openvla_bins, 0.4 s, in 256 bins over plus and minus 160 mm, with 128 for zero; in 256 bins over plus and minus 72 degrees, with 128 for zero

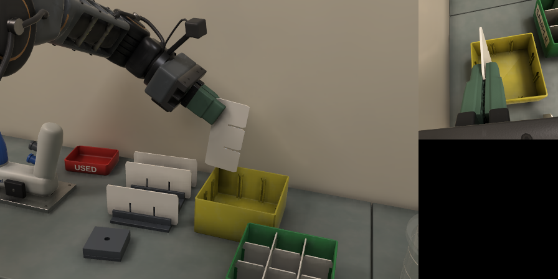R 8 -47 781, 79 61 0, -30 38 -87, 1. Base. Camera 467, 4 -91 -42

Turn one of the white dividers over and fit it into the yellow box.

131 130 130 125 132 120 0 128 128 128
